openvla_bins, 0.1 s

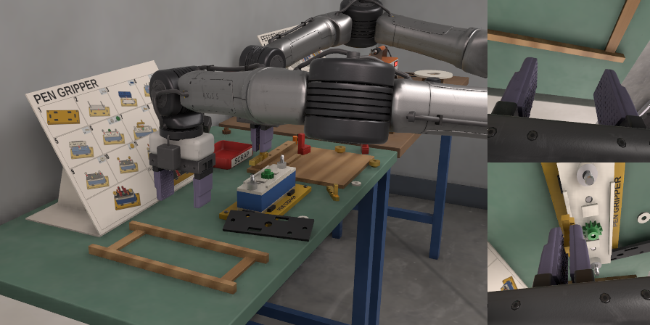R 39 -39 1339, 0 95 32, 88 15 -45, 7. L -99 52 1032, 0 95 32, 88 15 -45, 62. Base. Camera 518, 0 -95 -32

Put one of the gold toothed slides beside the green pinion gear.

129 128 127 128 128 128 1 128 128 128 128 128 128 167 128 128 128
